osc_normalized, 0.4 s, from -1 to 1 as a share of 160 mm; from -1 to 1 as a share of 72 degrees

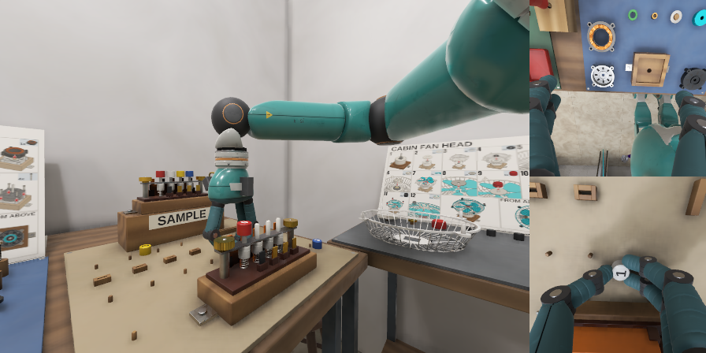R 451 -279 19, 1 0 -100, 11 -99 0, 9, tips 0 -13 145, 12 13 147, -12 14 146. L 423 285 272, 0 0 -100, 0 -100 0, 126, tips 0 75 145, 12 -74 147, -12 -74 147. Base. Head -46 1. Camera 159 -65 159, 70 -72 -2, -72 -70 0

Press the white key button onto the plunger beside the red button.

[-0.004, 0.004, 0.193, 0.000, 0.000, -0.172, 1.00, 0.000, -0.007, 0.007, 0.000, -0.007, -0.001, 0.000, -0.008, -0.008, 0.000, 0.000, 0.000, 0.000, 0.000, 0.000, -1.00, 0.000, 0.000, 0.000, 0.000, 0.000, 0.000, 0.000, 0.000, 0.000, 0.000, 0.000, 0.000, 0.000, 0.000]
